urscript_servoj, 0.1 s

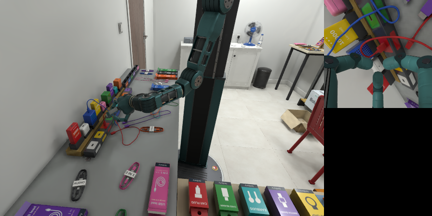R joints 35 13 73 -77 -78 -47, 358 -423 97, 14 -75 -65, 78 49 -40, 20, tips 0 -19 137, 16 9 136, -15 9 136. Torso joints 811. Base. Camera 958 8 580, -82 -23 -53, -28 96 1
servoj([0.6191, 0.2273, 1.2734, -1.3415, -1.3579, -0.8178])
rq_move(221)
set_thumb([0.000, -0.019, 0.137])
set_index([0.016, 0.009, 0.136])
set_middle([-0.015, 0.009, 0.136])
set_torso([0.811])
set_base([0.000, 0.000, 0.0000])

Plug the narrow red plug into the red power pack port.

servoj([0.6240, 0.2269, 1.2811, -1.3180, -1.3646, -0.8001])
set_thumb([0.000, -0.018, 0.137])
set_middle([-0.015, 0.008, 0.136])
